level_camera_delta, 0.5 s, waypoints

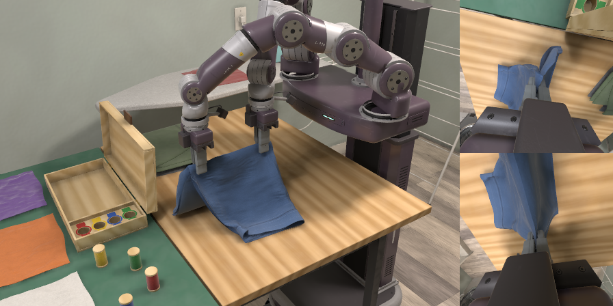R 65 635 1188, 0 100 -1, -50 1 87, 8. L -108 637 1087, 1 100 0, -50 0 86, 8. Base. Camera 1615, -2 48 88, 100 4 0

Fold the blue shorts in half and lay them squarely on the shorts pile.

R502495501500500500499 L501494501499500500497
